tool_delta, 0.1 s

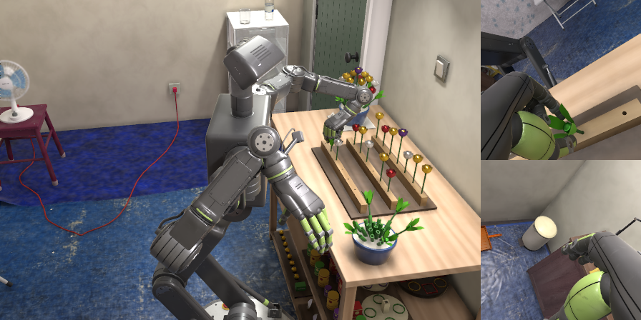R 127 715 840, -1 100 0, 76 0 -64, 96, tips 15 -12 123, 21 106 124, 4 106 125, -13 107 122, -28 104 102. L 363 1040 1800, -1 100 0, 97 1 25, 12, tips 15 -28 125, 15 -65 125, 6 -44 74, -10 -40 66, -21 -39 59. Base. Camera 1149, -1 53 85, 100 2 0

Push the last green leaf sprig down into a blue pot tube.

R500500500t500500500 L500500500500500500488t501496498i501507498m500500497r500500497l501500497 B500500500
